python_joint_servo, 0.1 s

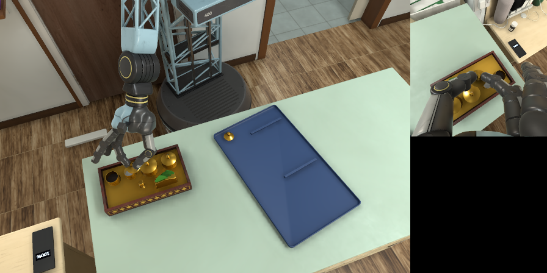R joints 53 34 7 105 119 -6 -32, 608 -611 162, 39 -47 -79, -74 -67 3, 7, tips 0 -16 175, 30 99 175, 0 15 177, -30 95 176. Torso joints 471. Camera 1080 -630 948, -46 26 -85, 54 84 -3
arm.servo_j([0.925, 0.600, 0.126, 1.831, 2.069, -0.105, -0.550])
arm.gripper.move(0.007)
arm.move_thumb(0.000, -0.016, 0.175)
arm.move_index(0.030, 0.099, 0.175)
arm.move_middle(0.000, 0.015, 0.177)
arm.move_ring(-0.030, 0.095, 0.176)
torso.move(0.471)

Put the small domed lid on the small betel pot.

arm.servo_j([0.967, 0.635, 0.100, 1.797, 2.043, -0.092, -0.523])
arm.gripper.move(0.000)
arm.move_thumb(0.000, -0.006, 0.171)
arm.move_middle(0.000, -0.002, 0.170)
